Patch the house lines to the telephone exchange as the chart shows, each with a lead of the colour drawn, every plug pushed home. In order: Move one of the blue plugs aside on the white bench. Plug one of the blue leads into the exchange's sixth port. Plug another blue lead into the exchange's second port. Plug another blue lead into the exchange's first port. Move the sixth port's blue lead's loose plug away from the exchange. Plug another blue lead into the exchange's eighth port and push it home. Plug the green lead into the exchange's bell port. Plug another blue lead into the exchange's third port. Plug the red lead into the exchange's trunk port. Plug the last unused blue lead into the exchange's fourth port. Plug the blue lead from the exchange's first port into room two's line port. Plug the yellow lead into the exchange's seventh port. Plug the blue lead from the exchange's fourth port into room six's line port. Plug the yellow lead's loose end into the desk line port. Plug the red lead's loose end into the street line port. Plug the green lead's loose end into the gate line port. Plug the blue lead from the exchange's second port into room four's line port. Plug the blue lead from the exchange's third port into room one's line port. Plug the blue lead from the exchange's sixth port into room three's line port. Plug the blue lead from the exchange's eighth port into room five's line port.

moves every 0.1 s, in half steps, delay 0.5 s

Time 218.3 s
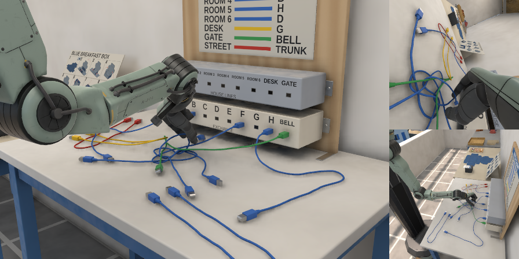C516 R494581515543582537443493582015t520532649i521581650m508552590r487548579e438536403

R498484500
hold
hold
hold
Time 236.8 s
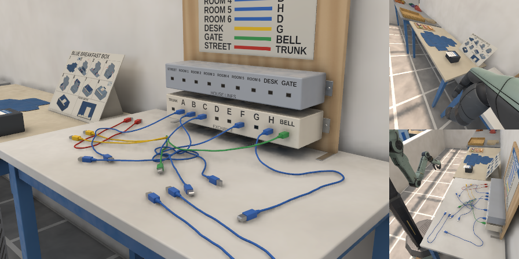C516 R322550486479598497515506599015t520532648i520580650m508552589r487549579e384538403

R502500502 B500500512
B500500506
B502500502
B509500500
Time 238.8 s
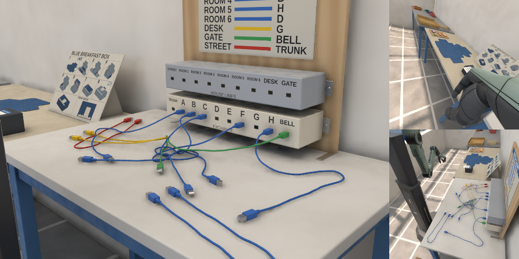C516 R288551522479598494505507600015t520532648i520580650m508552589r487549579e359538445

B500500464
B500500457
R504498498 B499500452
R502500500500502500500 B500500447
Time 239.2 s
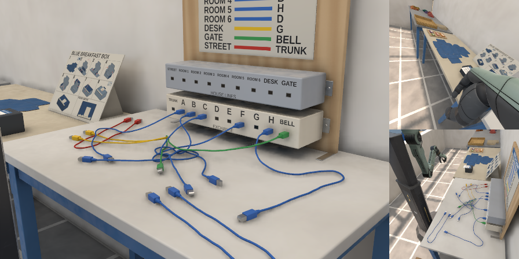C516 R293550525479598496509506599015t520532648i520580650m508552589r487549579e360538447

B500500442
R500500502 B500500439
B500500437
B500500435
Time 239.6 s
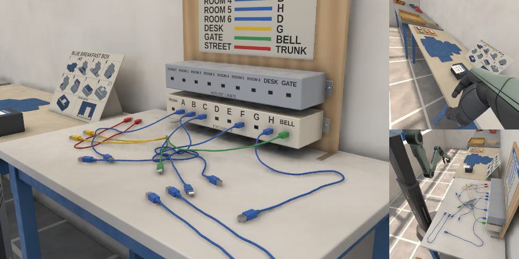C516 R305550534478598498519506598015t520532648i520580650m508552589r487549579e363538449

B500500434
B500500434
B500500435
B500500437
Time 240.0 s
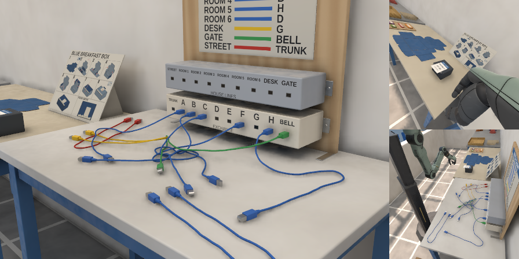C516 R331550548478598502540507592015t520532648i520580650m508552589r487549579e371538452

B500500440
B500500444
B500500449
B500500454
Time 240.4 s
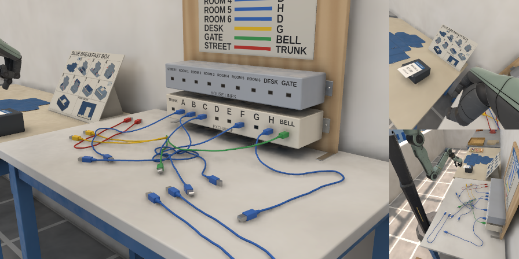C516 R356550555479598506555507583015t520532648i520580650m508552589r487549579e377538454

B500500460
B500500466
B500500474
R498500500 B500500481
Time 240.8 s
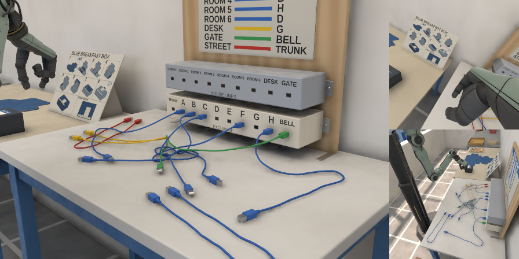C516 R384550557481598510571507571015t520532648i520580650m508552589r487549579e385538454

B500500489
hold
R498500500
hold
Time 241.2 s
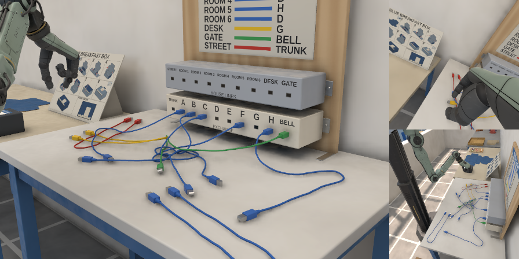C516 R398550556482598512577507563015t520532648i520580650m508552589r487549579e389538453

hold
R513506509502510500500
R528514523506522503500
R544524537512536503500
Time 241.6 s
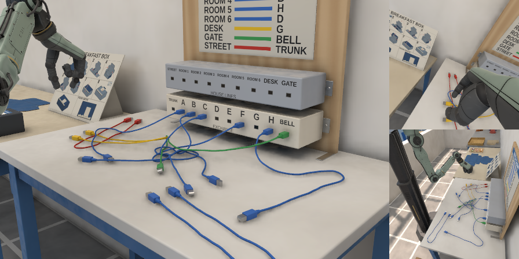C516 R402550556482598513579507561015t520532648i520580650m508552589r487549579e390538453

R561532549514546501500
R573538554518552502500
R579542554522556500500
R581544551524558497500
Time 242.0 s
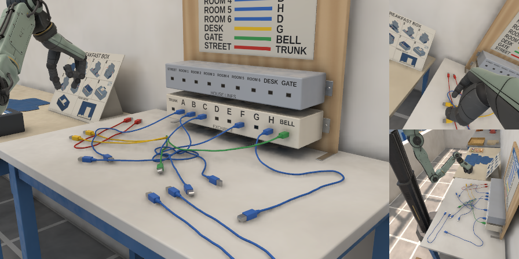C516 R403551557483597515582506557015t520532648i520580650m508552589r487549579e390538453

R584546547529556495500
R586548543531554495500
R583550537533550495500
R570550527529540493500
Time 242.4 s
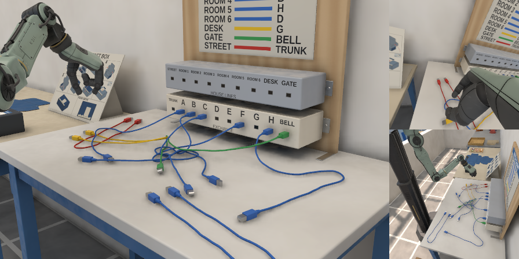C516 R419560571490594533598504520015t520532648i520580650m508552589r487549579e391536461

R552550519523530492500
R531546511515518495500
R512540503506508499500
R504522500502502498500
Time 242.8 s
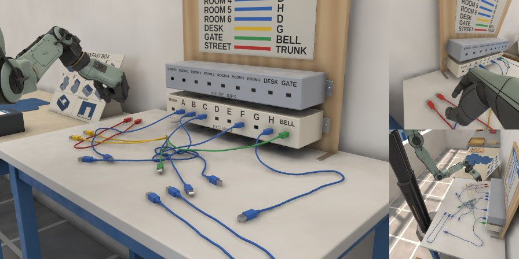C516 R438570582509584554598502480015t520532648i520580650m508552589r487549579e393534468

hold
hold
hold
R503506512500502500500
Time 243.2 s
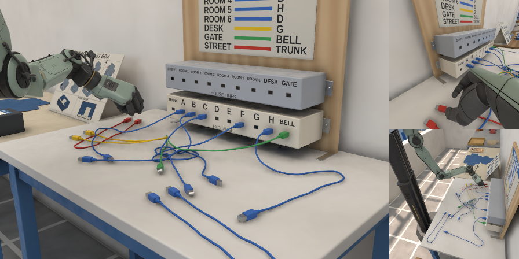C516 R446579585520577560594502467015t520532648i520580650m508552589r487549579e394532472

R505512525500504500500
R507516531500504500500
R507520531500504500500
R504522523500504500500
R503522512
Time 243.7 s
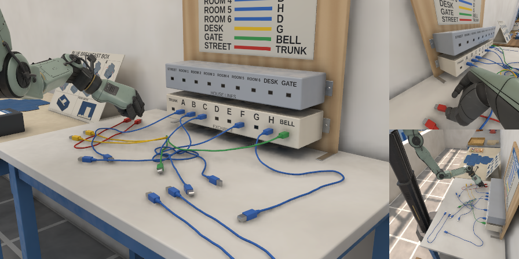C516 R447581585520577561594502466015t520532648i520580650m508552589r487549579e395531474

R501522506
R502520502
R500512500
Ri500499500
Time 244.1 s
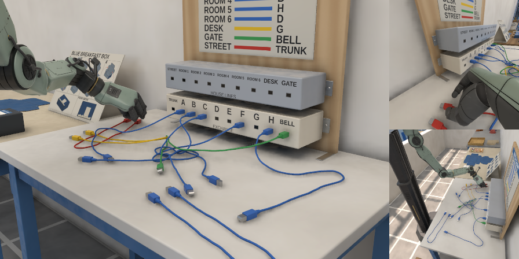C516 R448585591522577560593502463015t520532648i520580650m508552589r487549579e395528481

Rt500506499i501494499m500500498r500500499
Rt500511497i501489497m500500496r500500496
R498508500t500514496i501486496
Rt500512497i501490497m500500496r500500496
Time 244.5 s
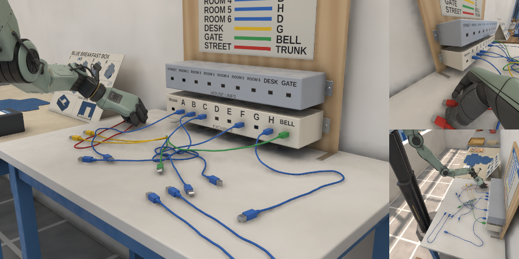C516 R448589593523576560593502463015t520532648i520580650m508552589r487549579e396526485

R502504498m501500496r500500497
Rt499507499r500500497
Rt499508498i501493498m500500496r500501497
Ri501492498m500500496r500501497
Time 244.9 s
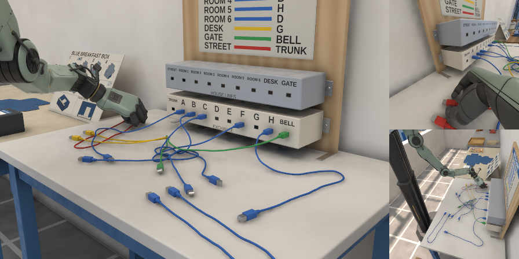C516 R448589593523576560593502463009t521536648i522575649m508552587r487549578e396526485

Rr500501497
R502500498t499509498m500500497r500501497
R500484500i501492498m500501497
R500464500500500500500t499507498i501493498r500501498
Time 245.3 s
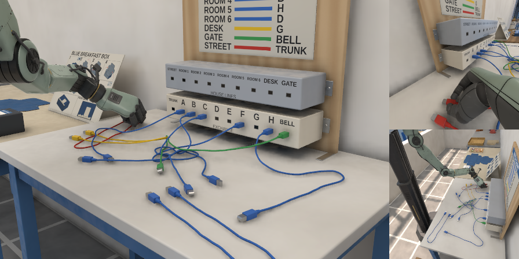C516 R448589593523576560593502463002t522541647i522571648m508552582r487549573e396526485

R500448498502502500500t499502500i500497500m500501498r500501498
R505444494t500501500i500498500r500501499
R509444489500504500500t500503499i500497499
R520442482498510500500t501505498i501495498
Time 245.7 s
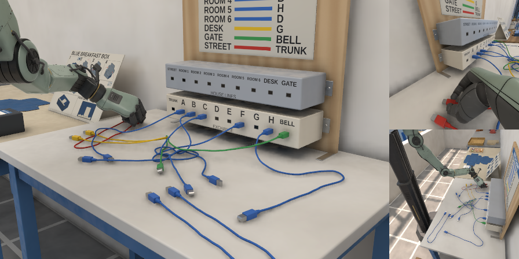C516 R448589593523577560593502463001t521541647i522571648m508553578r487550569e396526484

R534434467498516498500t501507498i501494498
R547428453500522498500t501508498i501492498
R557434438500528498500t501509497i501491497
R560444426498534498500t501510497
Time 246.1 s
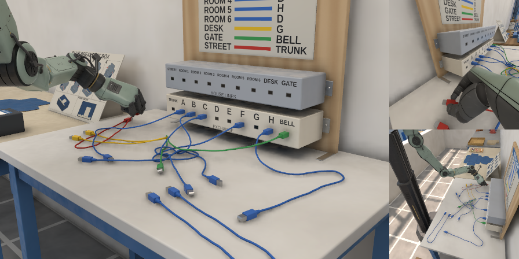C516 R449579593523576561592502462003t520540648i521571649m508554575r487551567e396527482

R559468418498536500500t501511497i502489497
R553492417500536500500
R543520438500528500500
R528544465500520500500t501511497
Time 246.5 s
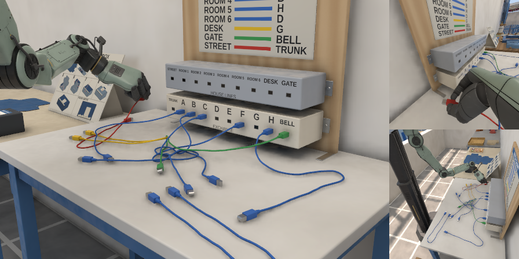C516 R456565585530576557588502452002t521541647i522571649m508554575r487552567e397529480

R515558491t501510498i501490497
R505558511498504500500t501508498i501492497
R502550516t501510498i501490497
R501538514t502511496i502489496
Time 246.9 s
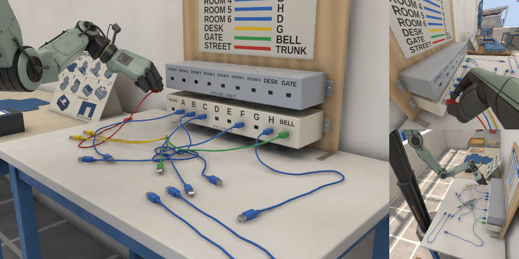C516 R469557568543576548573502431002t521541647i522571649m508554575r487552567e400530477

R499522506t502512496i502488496
Rt502513496i502487496
Rt501510497i501489497
Rt501506499i501494499
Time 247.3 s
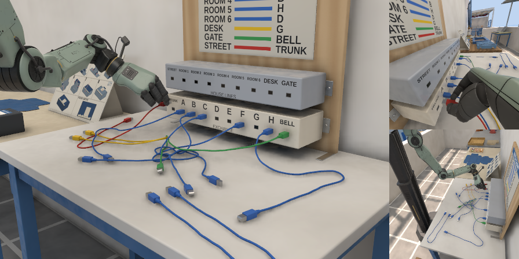C516 R474570565548577543566501425002t521541648i522571649m508554575r487552567e402529479

Rt501504499i501495499m500500501
Rr500500501
R502500504500502502500t500505499
R503498506500504502500t500506499
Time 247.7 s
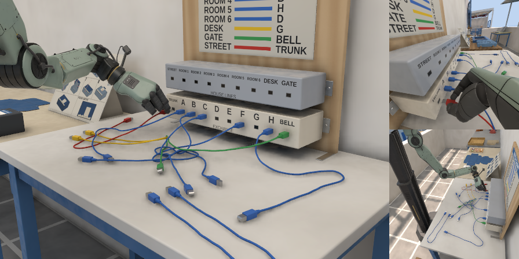C516 R474574566548577543566501425001t521542648i521570649m508554575r487552567e402528480

R505498509
R507500507498502500500
R507500507
R507498507
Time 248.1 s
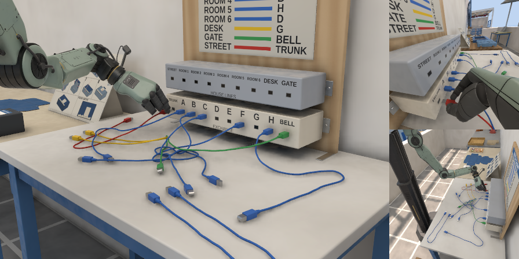C516 R474574566548577543566501425002t522541648i522571650m508554576r487552567e402528480

R507500507
R507500507
R507500507t502507498i501492498
Rt502509497i501490497
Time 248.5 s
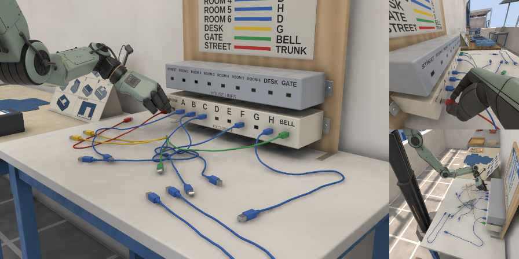C516 R475574568548577542564501423002t521541649i522571650m508554576r487552568e403526483

Rt503510497i502489496
Rt503511497i502487496r500500499
Rt504517495i503483494r499500500
R504502504500502500500t505529488i505472487m500500501r500500501
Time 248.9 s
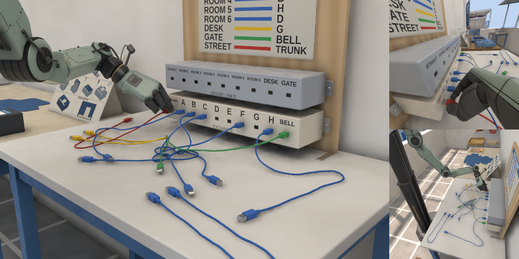C516 R476574569548577541564501423002t520541648i522571650m508554576r487552568e404525485

R505502507500504500500t506536483i507464481r500500501
R505500509502504500500t506536483
R505500511502504500500i507463481m500500499r500500499
R505502509500504500500i507463481
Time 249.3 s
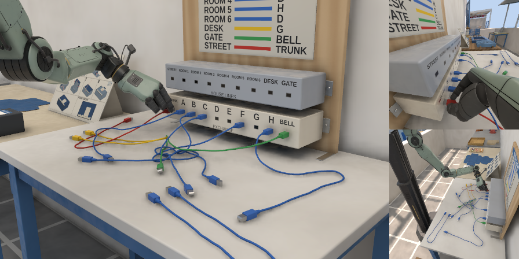C516 R476574569548577541564501423001t520542648i521571650m508554576r486552568e404525485

R507502511500504500500t507535483i507464481
R509502515500504500500
R512502517500504500500
R514504520
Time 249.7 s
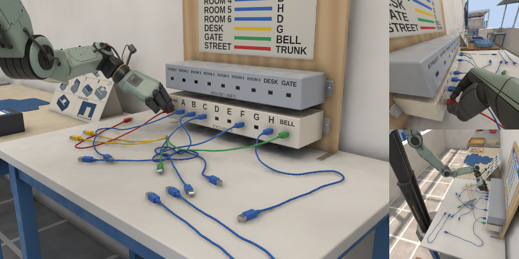C516 R476574570549577540562502422000t520543648i522570650m508554577r486552569e404524487

R516504522502502500500t506534484
R514506522502502500500
R510506517
R509506509500494500500
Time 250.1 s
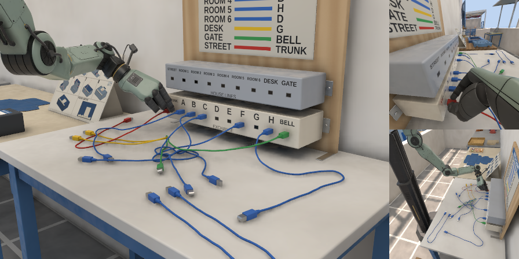C516 R477574571550577538559501420000t519544647i521571650m508554576r486552568e405522490

R506504501500490500500
R504504500502492500500
hold
hold
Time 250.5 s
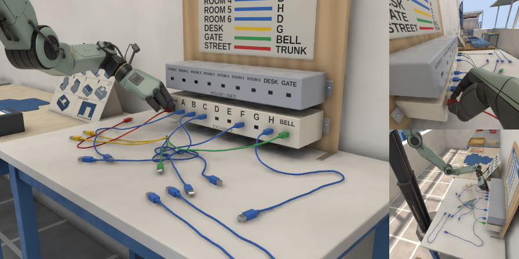C516 R478573572551577537557501418000t518545647i521572650m508554576r486552568e406519493

R502502502t504527489i505471488
Rt501509497i502490497
R502502502t499500500i499500500
R502500502t500499500i499500500
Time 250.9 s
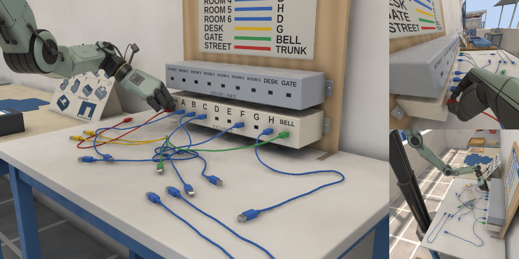C516 R478573572550577539560502420000t518545647i521571650m508554576r486552568e405522490

Rt500499500i499500500
R498500500i500500499
R491486493t500498499i499502499
R484468484t501491500i499506499m500499503r500499503
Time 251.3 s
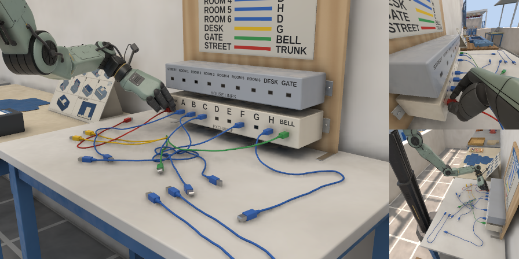C516 R477573572550577539560502420000t519544647i522572650m508554576r486552568e405522489

R482458476500500502500t501490501i499508500m500500505r500497507
R485458470500498502500i499505500m500497507r500497508
R494466463497494506500i500501500m499499508r500498507
R503474450495490510500i500499500m499501505r500500505
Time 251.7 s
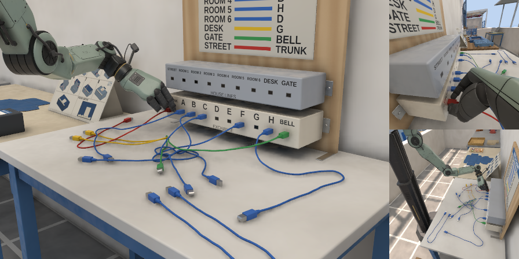C516 R478573572550577540561502421003t518542647i521574650m508554576r486552568e405522489

R517482429493486513500m500501505
R527488412492482515500r500500502
R533492397492476519500m500500503
R532494387490472521500m500500502
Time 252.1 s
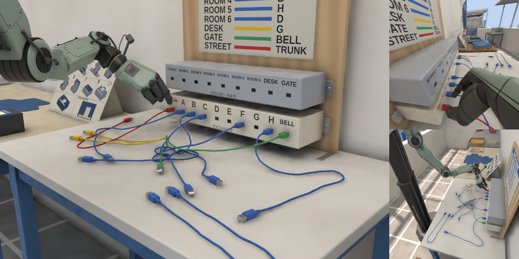C516 R474565567548578540561502421015t519533648i520581650m509553581r486549574e403526483

R530496382490470521500
R528500386492468521500
R521502394496468518500
R516504399500470516500
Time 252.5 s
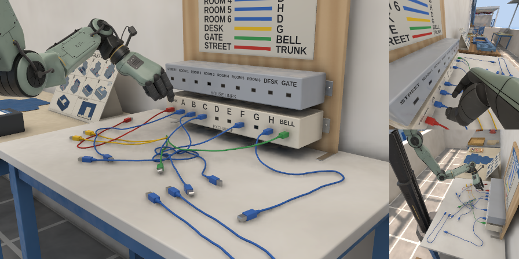C516 R477561549533585541571506430015t519532648i520581650m508552588r486548579e403534465

R512506407501470514500
R509508412503472510500
R507510416505472511500
R504510418507472509500
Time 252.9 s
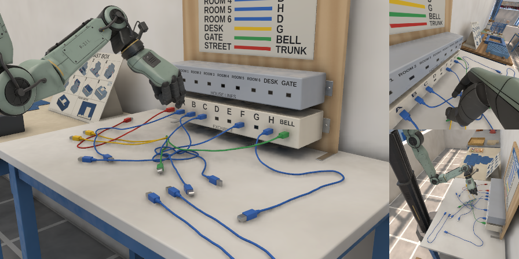C516 R483560527511591540583514446015t519532648i520581650m508552589r486548579e403537452

R504512420508474505500
R502514420508474505500
R500516422510474503500
R502516424512474501500
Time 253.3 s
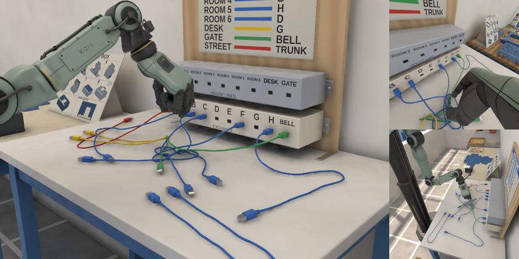C516 R485561506492590542591524466015t519532648i520581650m508552589r486548579e398539440

R500518424512476499500
R500520422512476497500
R498524417513474493500
R499526415513474489500
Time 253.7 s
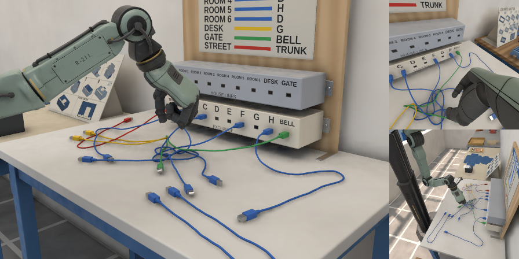C516 R486564488477587544594531488015t519532648i520581650m508552589r486548579e394540435

R497528413513474487500
R496532407514472485500
R496534405516472484500
R498534405516474484500
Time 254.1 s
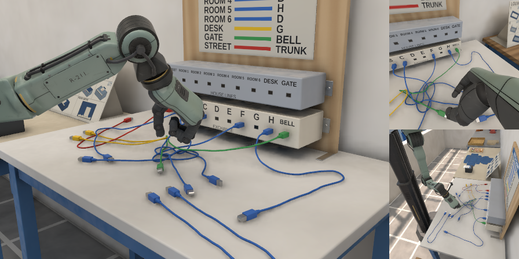C516 R486568471469582548595531510015t519532648i520581650m508552589r486548579e393540434

R499532415516478486500
R499524436511484489500
R498516460507488495500
R498508484502494498500
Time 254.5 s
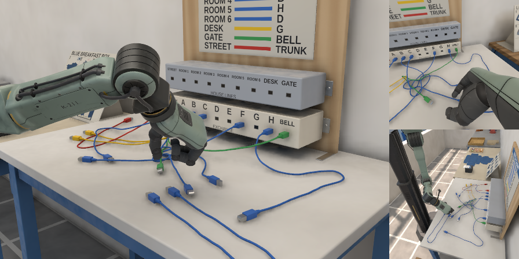C516 R485574451466579551593519532015t519532648i520581650m508552589r486548579e396540432

hold
R500500502
hold
R498502504
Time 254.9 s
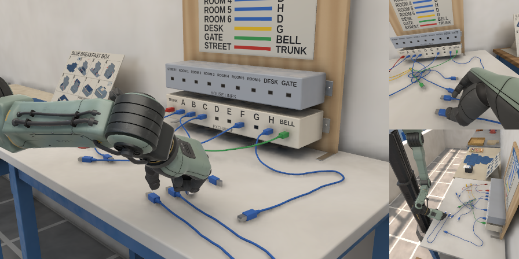C516 R485580433467576555588503548015t519532648i520581650m508552589r486548579e404538426

R490506515498500500500
R481512524
R477516530
R477520530
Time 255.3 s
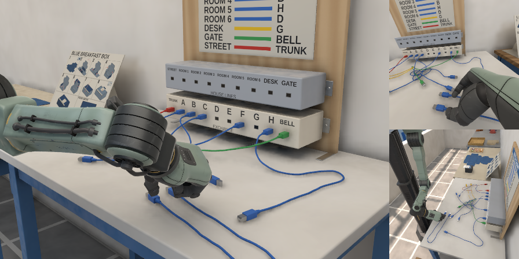C516 R485581431466576555586502551015t519532648i520581650m508552589r486548579e406538424

R484520520498500500500
R489522511
R496524504
R498522502
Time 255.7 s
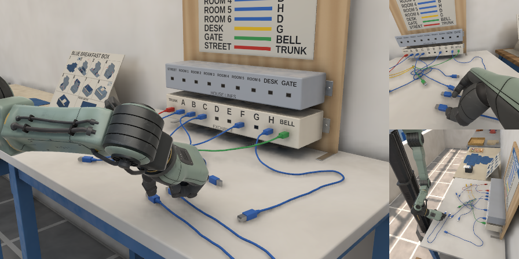C516 R482583435466577555586502551015t519532648i520581650m508552589r486548579e401539427

hold
R498508502t500502500i500499500
Rt500508499i500493499m500500497r500501498
Rt500514497i501487497m500500496r500500496
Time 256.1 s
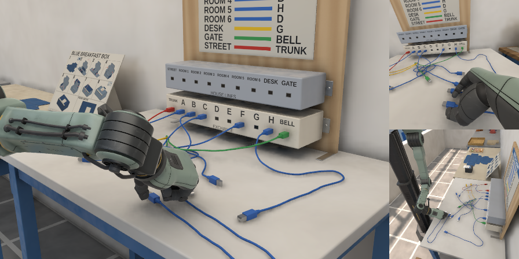C516 R479588439466577554586503551015t519532648i520581650m508552589r486548579e398539429

Rt500514497i501486497
Rt499510497i501489497m500500496r500500497
Rt499508498m500500496r500500497
Rt499509498i501492498m500500496r500500497
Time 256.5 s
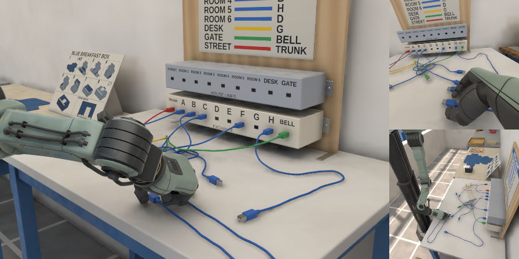C516 R479589439466577554586502551015t520532648i521580650m508552589r486548579e399539429

Rm500500496r500501497
Ri501491498m500500496r500501497
Rt499510497i501490497m500500496r500501497
R498498502
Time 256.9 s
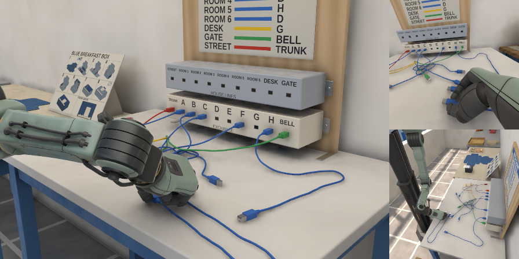C516 R479589439466577554586502551001t522541647i522572648m508552585r486548575e399539429

R500478500m500501498r500501497
R502456502498500500500t500509498i501491498
R502444504498502500500t500507498i501493498m500502499r500501498
R501444510498504502500t501508498i502492498r500501499
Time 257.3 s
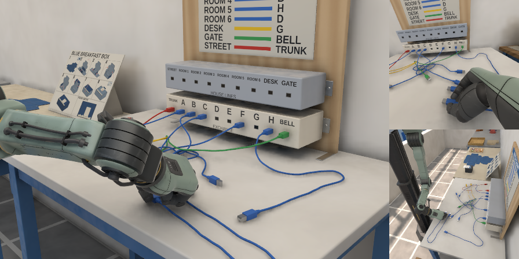C516 R479589439466577554586502551001t522542647i521571648m508552579r486549571e399539429

R505446515498504504500t501510497i502490497
R507442525495508506500i502489497r500501500
R512432539491516509500t501512496i501488496
R514422556487522513500
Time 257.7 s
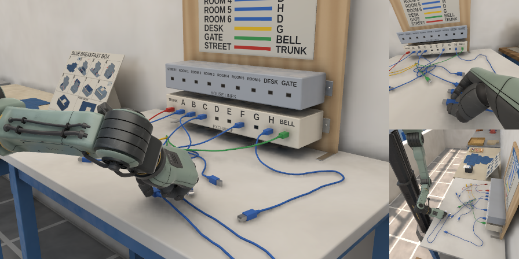C516 R479585439466578553586503550001t520542647i521571649m509553576r486550568e398539430

R517414568487526513500
R521412573487530513500
R522418575487534513500
R522426575487534511500
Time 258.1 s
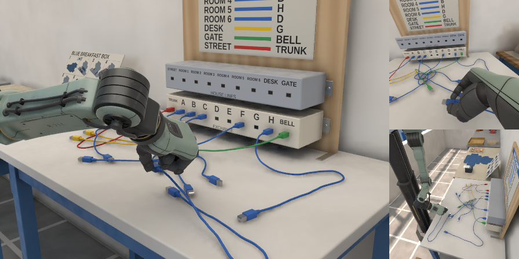C516 R480572442467579552588506546002t520542647i522571649m509554576r486551567e397539431

R521440573489534505500
R521456571490534501500
R519464570490532499500
R519474572490532495500
